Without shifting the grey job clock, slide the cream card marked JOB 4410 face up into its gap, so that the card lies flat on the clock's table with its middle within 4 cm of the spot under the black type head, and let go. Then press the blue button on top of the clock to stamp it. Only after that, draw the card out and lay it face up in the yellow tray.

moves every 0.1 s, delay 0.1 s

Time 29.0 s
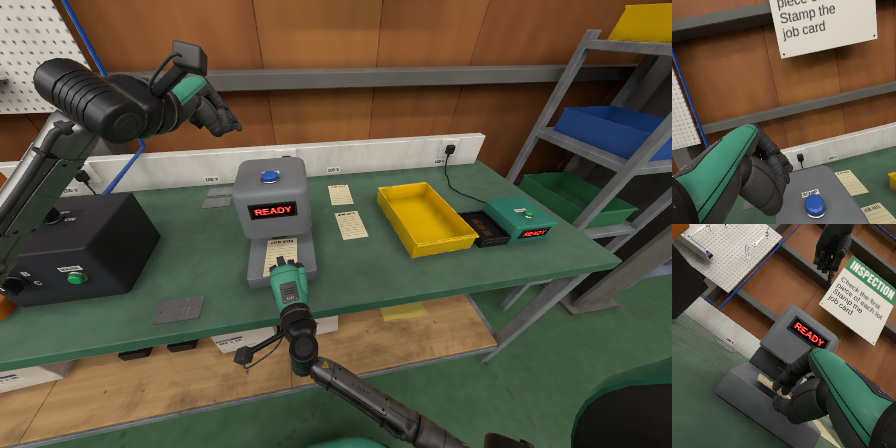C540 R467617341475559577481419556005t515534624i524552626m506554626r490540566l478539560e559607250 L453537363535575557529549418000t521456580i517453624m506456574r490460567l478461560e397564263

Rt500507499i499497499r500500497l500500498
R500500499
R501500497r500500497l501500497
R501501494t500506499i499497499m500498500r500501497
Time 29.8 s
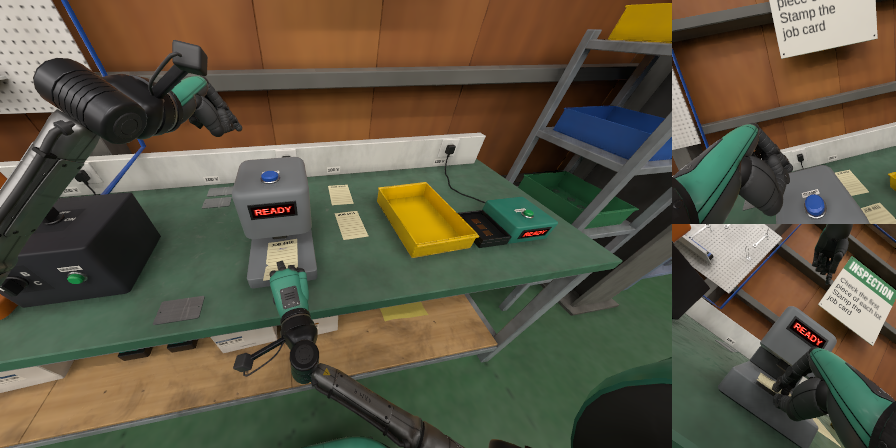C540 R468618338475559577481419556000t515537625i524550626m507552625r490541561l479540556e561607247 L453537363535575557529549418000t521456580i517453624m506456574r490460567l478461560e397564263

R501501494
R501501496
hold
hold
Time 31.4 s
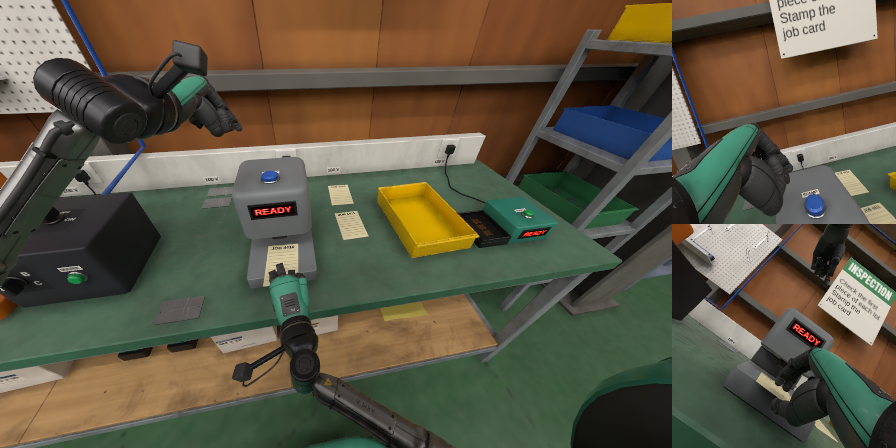C540 R468618335475559577481419556017t515530625i524562626m507561625r490540564l479539557e562608246 L453537363535575557529549418000t521456580i517453624m506456574r490460567l478461560e397564263

R500504501503500501500
R499506503503500501500
R499504505
R499501506
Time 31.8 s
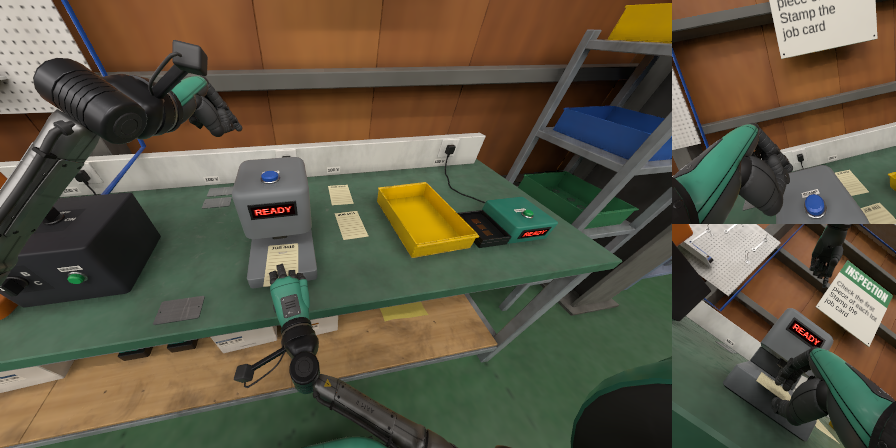C540 R468620335474557578482418554016t515531625i524562626m507561625r490540566l479539559e562607247 L453537363535575557529549418000t521456580i517453624m506456574r490460567l478461560e397564263

R499498506
R499497504
hold
hold
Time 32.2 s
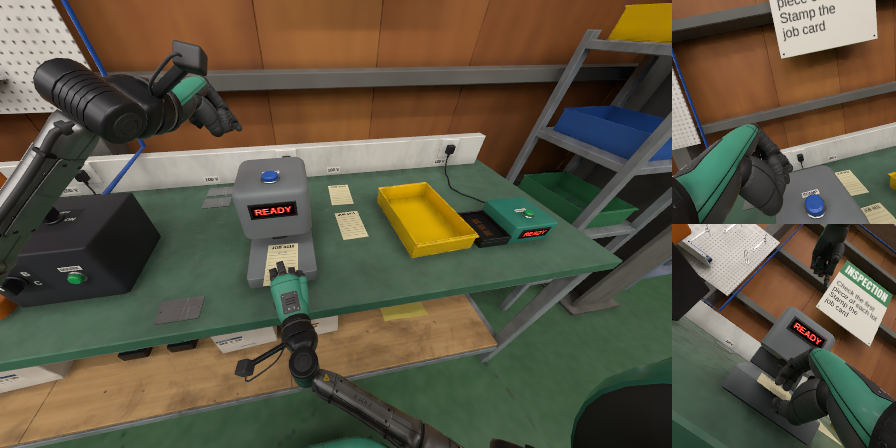C540 R468619337474556578482417554016t515531625i524562626m507561625r490540566l479539559e561607248 L453537363535575557529549418000t521456580i517453624m506456574r490460567l478461560e397564263

hold
Rt500507499i500494499m500496500
hold
Ri500494500m500496501
Rt500504500i500496500m500496500
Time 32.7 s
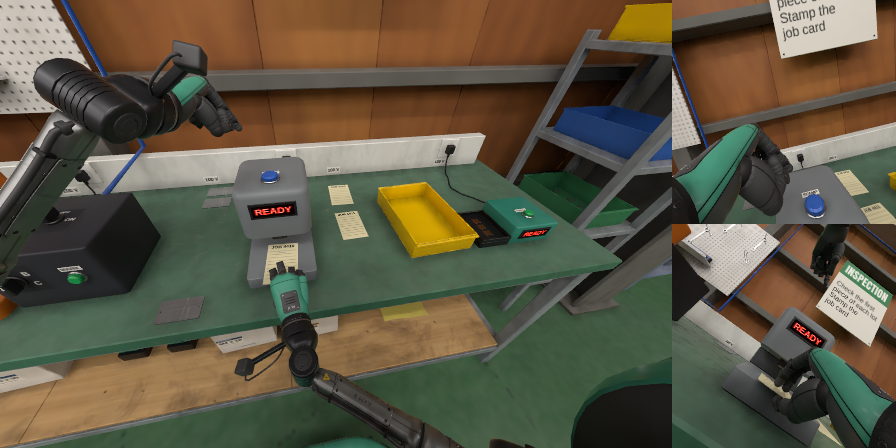C540 R468619338474557578482418554008t515536624i524558625m507559625r490540566l479539559e561607248 L453537363535575557529549418000t521456580i517453624m506456574r490460567l478461560e397564263

Rt500503500i500496500m500495500
Rt500503500i500494500m500494500
Rt500500499i500499500m500499500
Rt500505498i499498498m499499498l500500499
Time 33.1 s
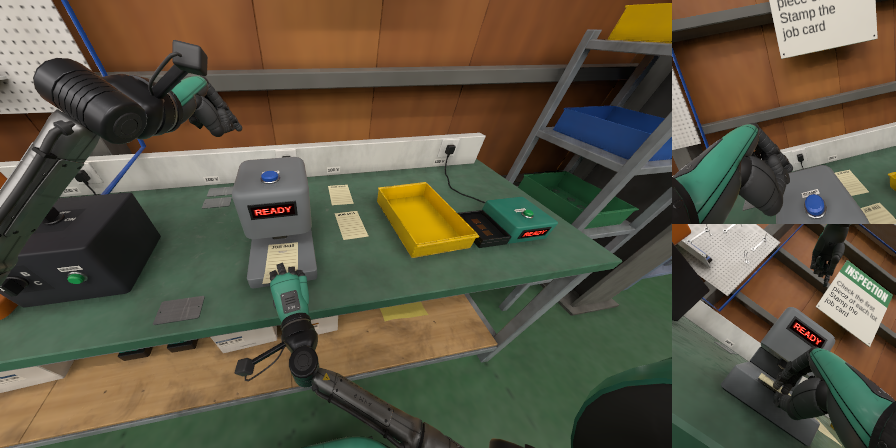C540 R468619337474557578482418554001t515538625i524554626m507554626r490540566l479539559e561607248 L453537363535575557529549418000t521456580i517453624m506456574r490460567l478461560e397564263

Rt501510497i498497498m499498498r500500497l500500497
Rl501500497
Rt501507498m500497499
Ri499495498r500500497l501501498
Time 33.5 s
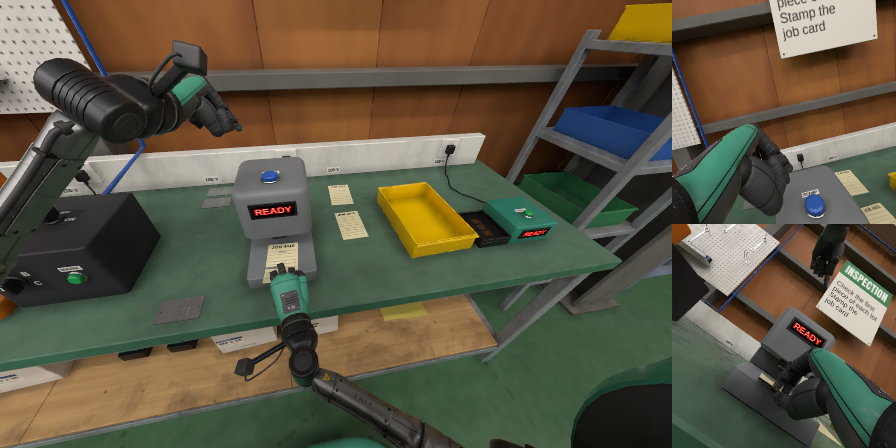C540 R468619337474556578482417554000t515541624i523554626m506554625r490540563l479539557e561607248 L453537363535575557529549418000t521456580i517453624m506456574r490460567l478461560e397564263

Rm500496498l501500498
Rr500500497l500500498
Rr500500497l500500498
R500499499501500500500
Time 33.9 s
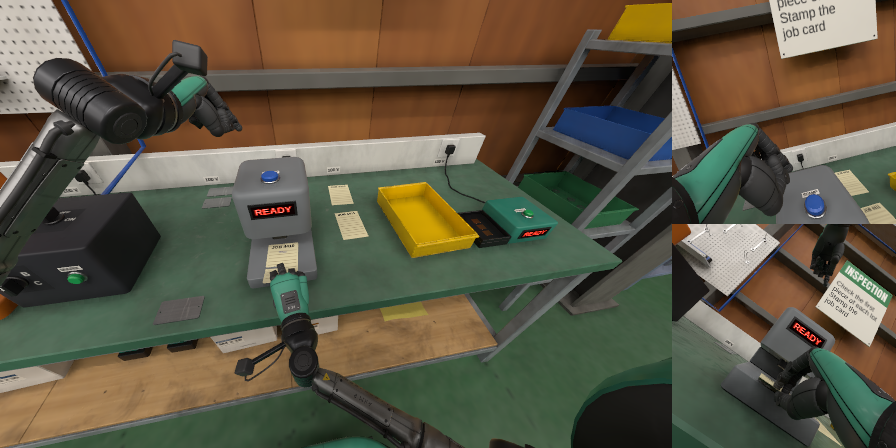C540 R468619338474556578482417554000t515540624i523554625m506554625r491540561l479540555e561607248 L453537363535575557529549418000t521456580i517453624m506456574r490460567l478461560e397564263

R502497493504500501500r499501497l500501498
R504494485508500503500
R509491478512500504500
R516488478514501505500t500506498r500501499l500501499
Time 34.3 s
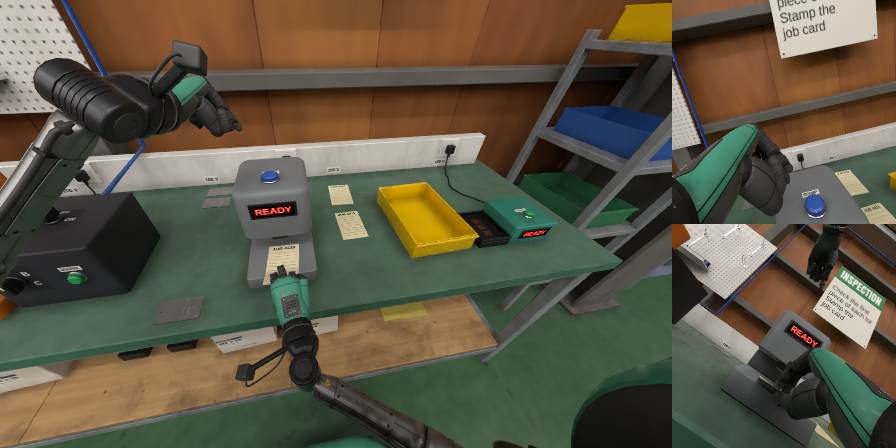C540 R468618335473552581484414549000t515541624i523553625m506553625r490541557l479541552e563607248 L453537363535575557529549418000t521456580i517453624m506456574r490460567l478461560e397564263

R529486487514501504500
R542484497512502504500
R551483507510502503500i500497499r500502499
R554483512508503503500
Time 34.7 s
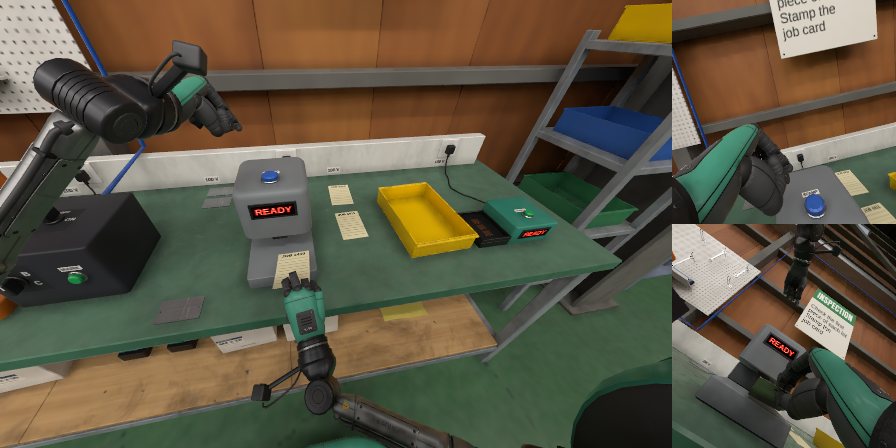C540 R479612330472535589489406533000t515541624i523553625m506553624r490542557l478542551e574605248 L453537363535575557529549418000t521456580i517453624m506456574r490460567l478461560e397564263

R555483517507503502500
R553484519505503502500
R551485524503504501500
R549486528502505501500
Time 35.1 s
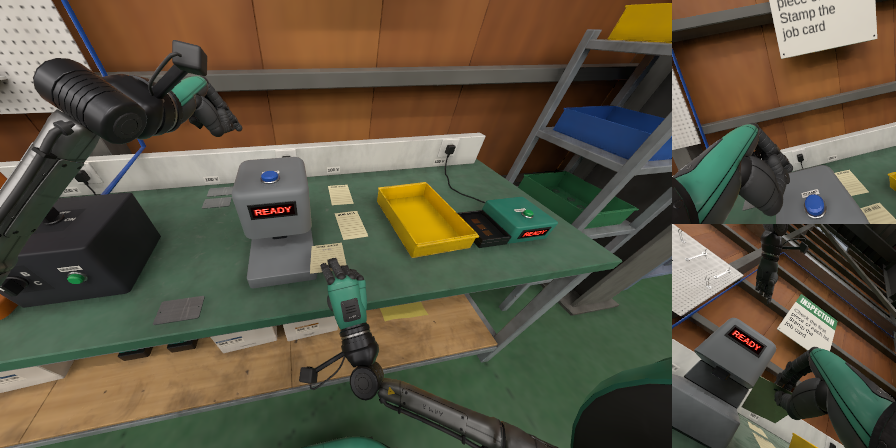C540 R500605336473525593493403524000t515541624i524553625m506553625r490543556l478542551e590599249 L453537363535575557529549418000t521456580i517453624m506456574r490460567l478461560e397564263

R547487532500505500500
R545487535498505500500
R543488538497505499500
R541488540496505499500
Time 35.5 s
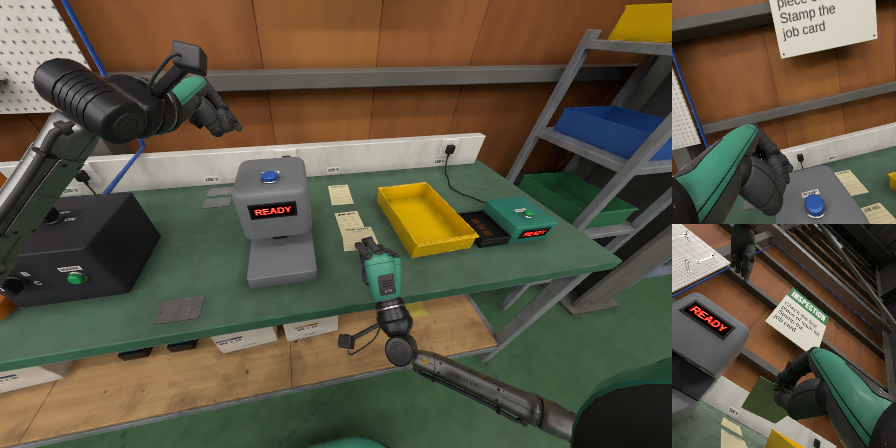C540 R521599350479525595495403525000t515541624i524553625m506553625r490543556l478542551e602590253 L453537363535575557529549418000t521456580i517453624m506456574r490460567l478461560e397564263

R541489541495505499500
R540489541495505500500
R540489541495505499500
R540489541495505499500
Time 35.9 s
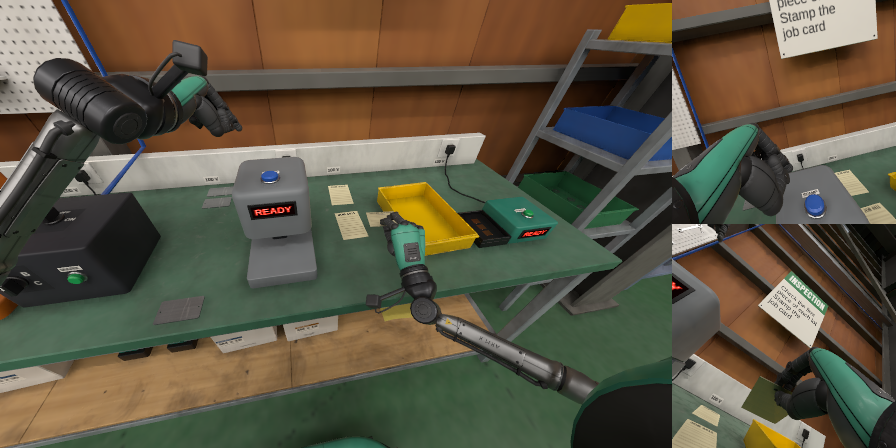C540 R538595366485531594496405531000t515541624i524553625m506553625r490543556l478542551e606584257 L453537363535575557529549418000t521456580i517453624m506456574r490460567l478461560e397564263

R540488541495506499500
R540489541495506499500
R540490541494505499500
R540493542494505499500e500490518
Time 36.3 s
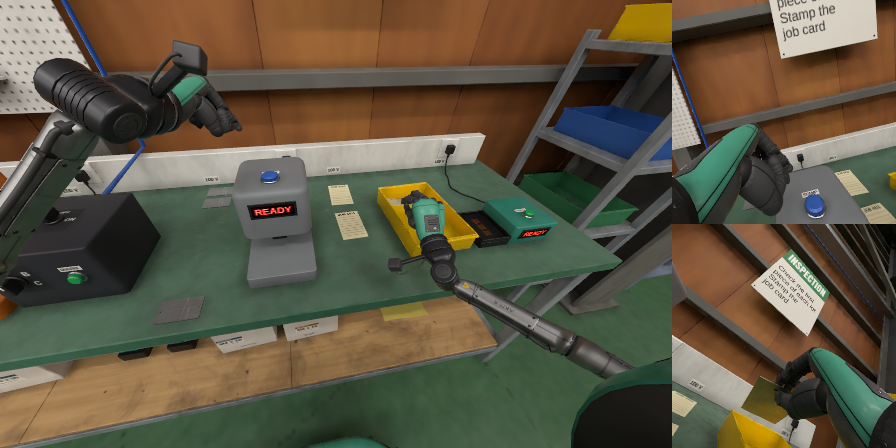C540 R554590383492538592497407538000t515541624i524553625m506553625r490543556l478542551e608580263 L453537363535575557529549418000t521456580i517453624m506456574r490460567l478461560e397564263

R537501543492504499500e495493521
R532512544491504499500e489497524
R522527540489503499500
R512538534487501499500
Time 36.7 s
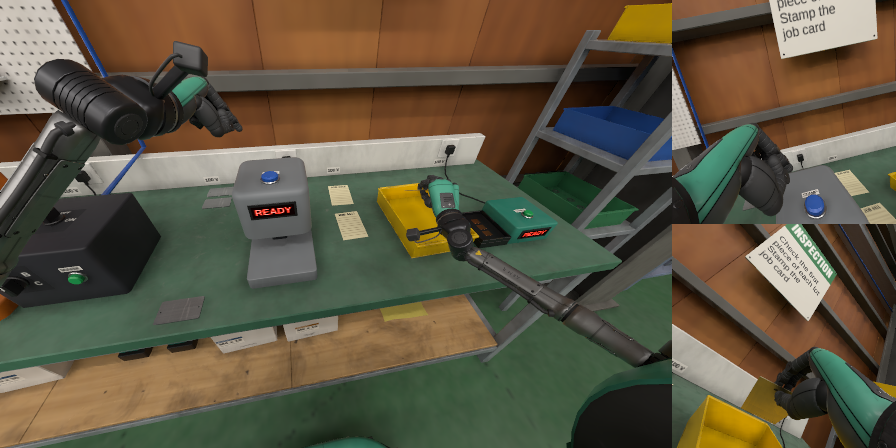C540 R567591398497546589499411546000t515541624i524553625m506553625r490543556l478542551e606579270 L453537363535575557529549418000t521456580i517453624m506456574r490460567l478461560e397564263

R505541524486500499500
R501538514486500500500
R499530504487501500500
R499521498488501499500
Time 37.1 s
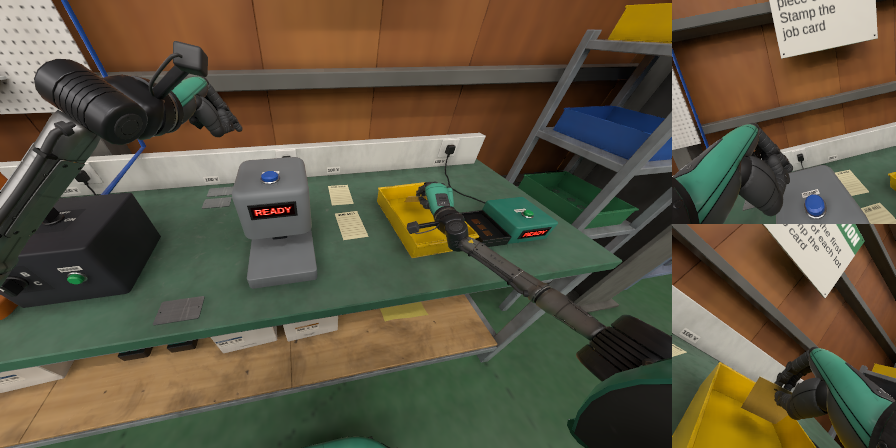C540 R570607409498561579499421561000t515541624i524553625m506553625r490543556l478542551e599580277 L453537363535575557529549418000t521456580i517453624m506456574r490460567l478461560e397564263

R500515495489500499500
R500513494490500500500
R499513494491500500500
R499512494491500500500
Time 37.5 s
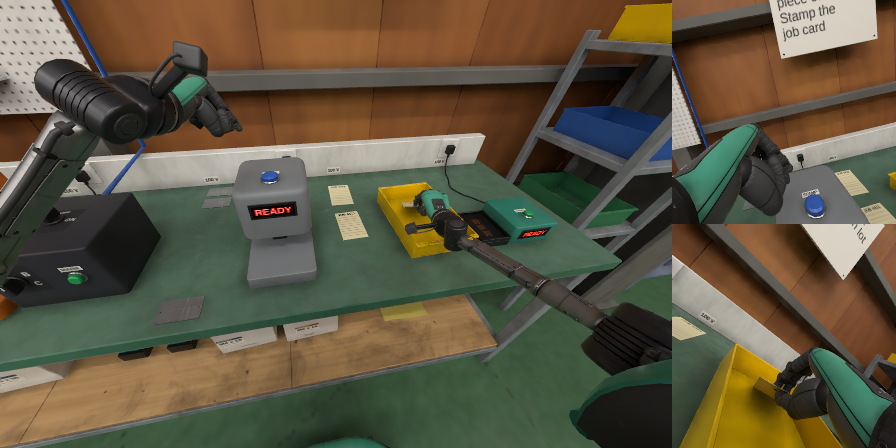C540 R570615407499572569499431572000t515541624i524553625m506553625r490543556l478542551e600576280 L453537363535575557529549418000t521456580i517453624m506456574r490460567l478461560e397564263

R500512494491500500500
R500509495492500500500
R500506496
hold
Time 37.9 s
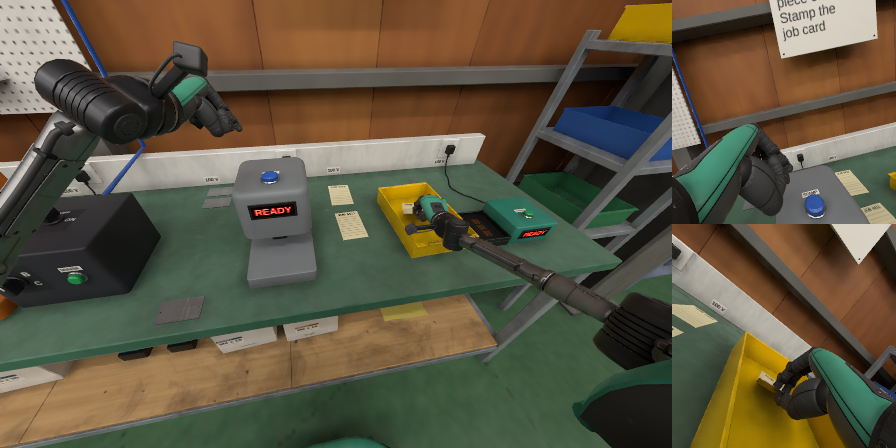C540 R569620405499580560499440580000t515541624i524553625m506553624r490543556l478542551e602572281 L453537363535575557529549418000t521456580i517453624m506456574r490460567l478461560e397564263

hold
hold
R500501500498500499500t500503499i499498499m500499499
R500503500496500499500t500499500i500500501m500499500
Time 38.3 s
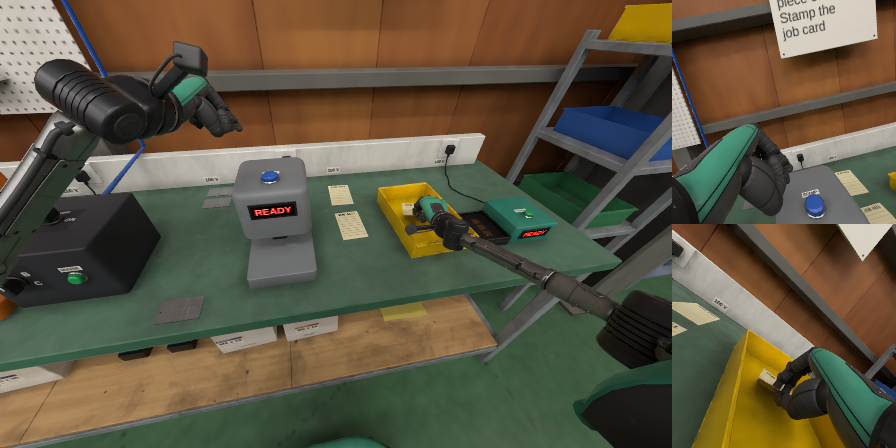C540 R569620404499581559499441581000t515541624i524553625m506553624r490543556l478542551e603572282 L453537363535575557529549418000t521456580i517453624m506456574r490460567l478461560e397564263

R500504501495500500500i500501500m500501500
R500504500495500500500t500499500i500502500m500502500
R499503500495500500500t500499500i500503499m500503500
R499503499495500500500t500498500i500503500m500504500
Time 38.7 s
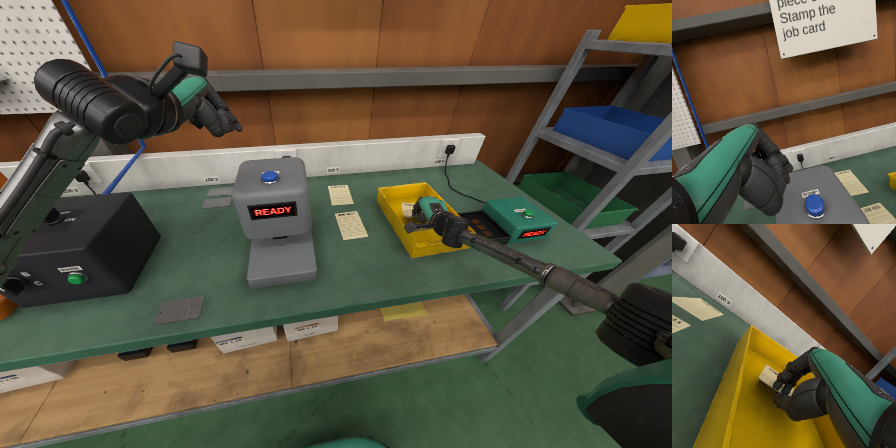C540 R569622404499584554498446584001t515538624i524554625m507554624r490543556l478542551e603570283 L453537363535575557529549418000t521456580i517453624m506456574r490460567l478461560e397564263

R499502497495500500500t500491500i500510500m500509501r500498504l500499501
R499500493494500500500t500483500i501517500m500514501r500499503l501497503
R499494490494500500500t500479499i500520499m500517500r500498507l501498505
R499485489496500500500t500481500i500518500m500518500l500499503
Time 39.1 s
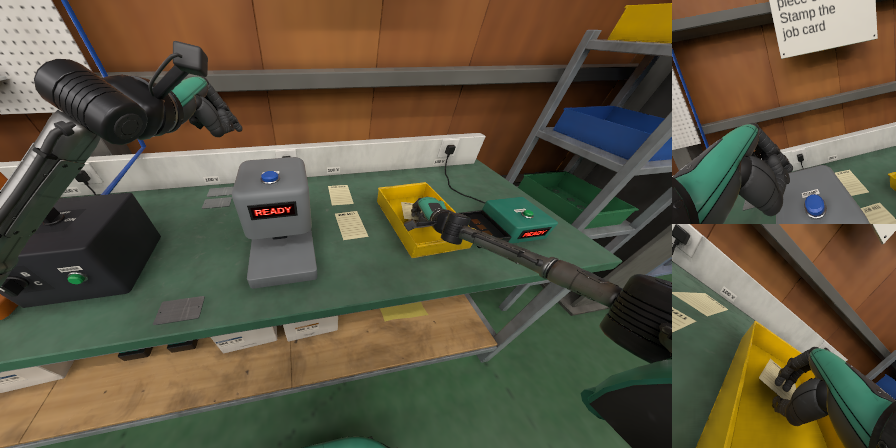C540 R569623403499588548498452588019t515530624i524564625m507564625r490542559l478540552e603567284 L453537363535575557529549418000t521456580i517453624m506456574r490460567l478461560e397564263

R499471490t500487500i499513500m500515500r500500504l500500502
R499458492501500500500r500500502l500500502e516477495
R498450489504500500500r500500502
R498450483506500500500
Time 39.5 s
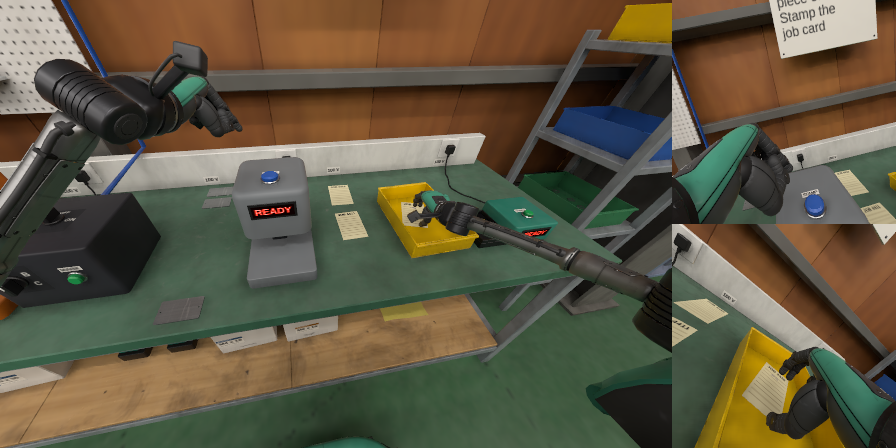C540 R568613399499589546498454589058t515511624i524583625m507583625r490541564l478539556e609560283 L453537363535575557529549418000t521456580i517453624m506456574r490460567l478461560e397564263

R497453477507500500500r500500502l500500502
R497457476507499500500r500499501
R497466479506499500500
R498475485504500500500
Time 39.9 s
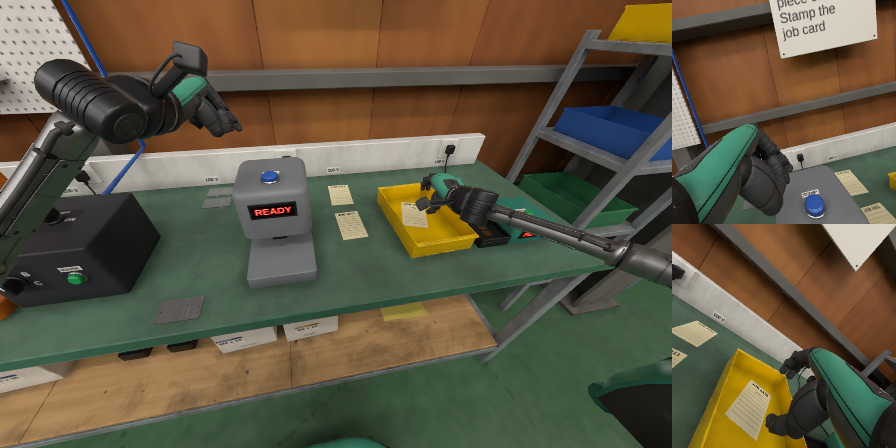C540 R567593391499584554498446584060t515509624i523584625m507584625r490541566l478539559e617552276 L453537363535575557529549418000t521456580i517453624m506456574r490460567l478461560e397564263

R499486492
hold
hold
hold
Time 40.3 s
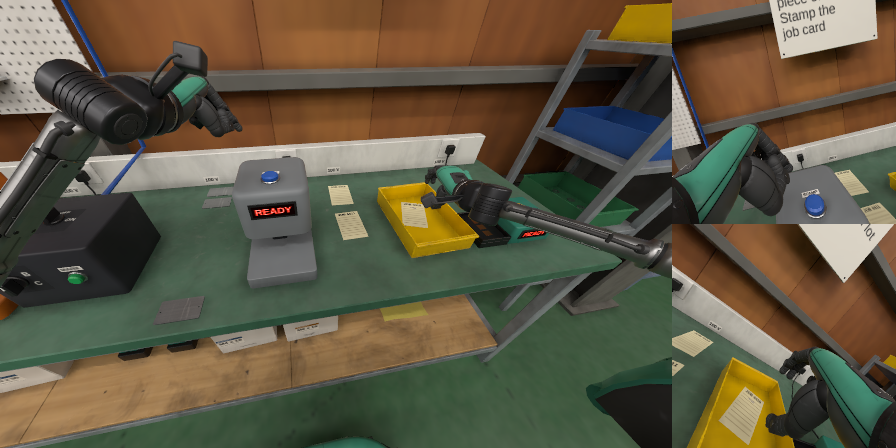C540 R567587387499582557498443582060t515509624i523584625m507584625r490540566l478539559e619549272 L453537363535575557529549418000t521456580i517453624m506456574r490460567l478461560e397564263

hold
hold
hold
hold
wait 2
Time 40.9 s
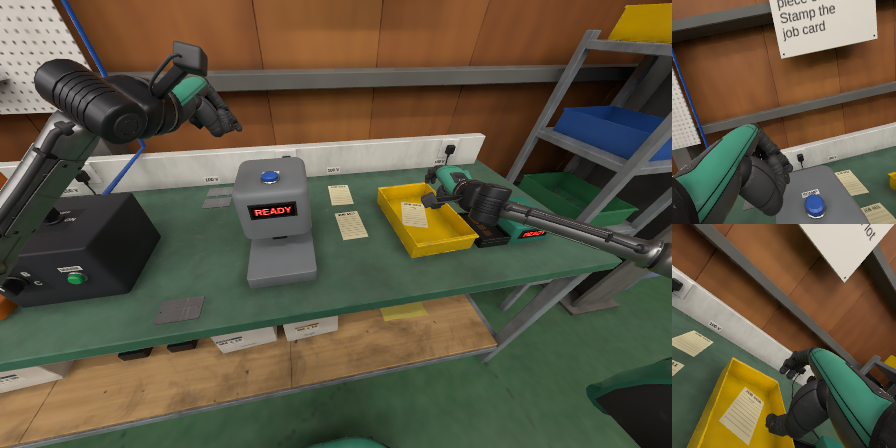C540 R567587387499582557498443582060t515509624i523584625m507584625r490540566l478539559e619549272 L453537363535575557529549418000t521456580i517453624m506456574r490460567l478461560e397564263

hold
hold
hold
hold
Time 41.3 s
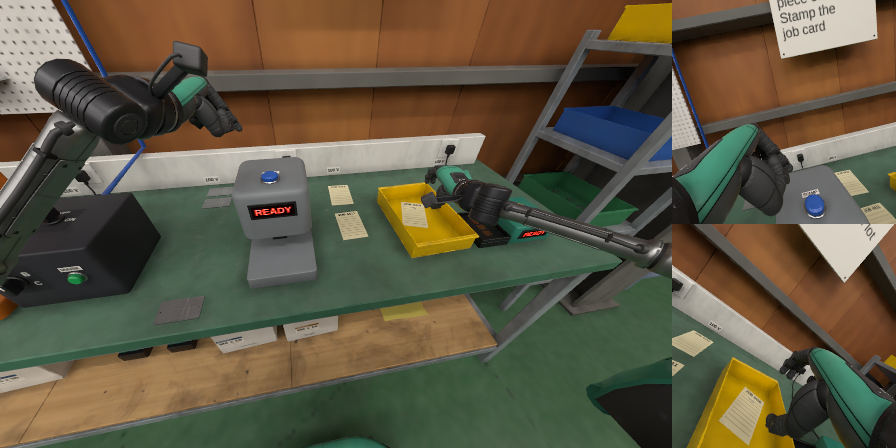C540 R567587387499582557498443582060t515509624i523584625m507584625r490540566l478539559e619549272 L453537363535575557529549418000t521456580i517453624m506456574r490460567l478461560e397564263

hold
hold
hold
hold
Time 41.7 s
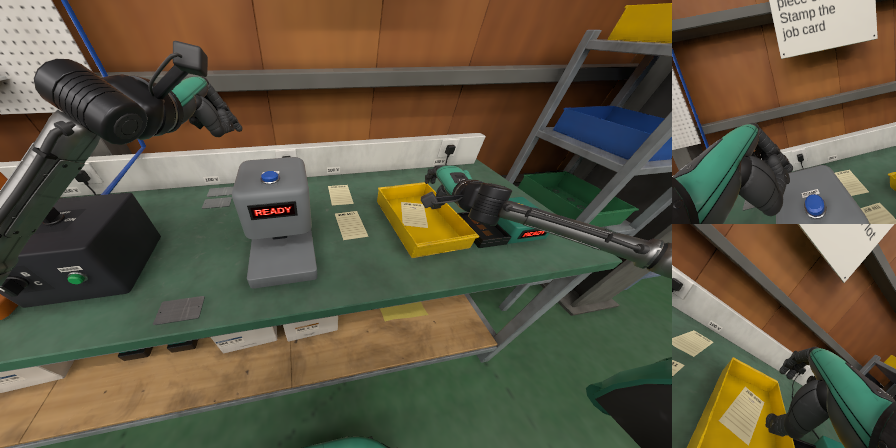C540 R567587387499582557498443582060t515509624i523584625m507584625r490540566l478539559e619549272 L453537363535575557529549418000t521456580i517453624m506456574r490460567l478461560e397564263

done
